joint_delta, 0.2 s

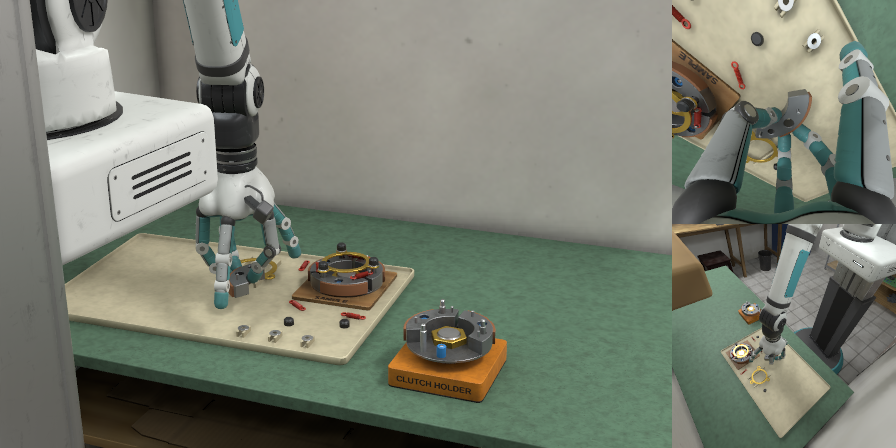R joints -20 62 94 0 24 -73, 560 179 52, 0 0 -100, -4 100 0, 21, tips 0 -18 146, 93 -30 144, 11 15 146, -11 16 146, -91 -29 144. Torso joints 858. Base. Camera -559 -677 667, 79 49 -37, 52 -85 -2

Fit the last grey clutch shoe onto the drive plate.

R518476530500495633485t500518489i500500500m492485491r507486492l501500500 B500500500
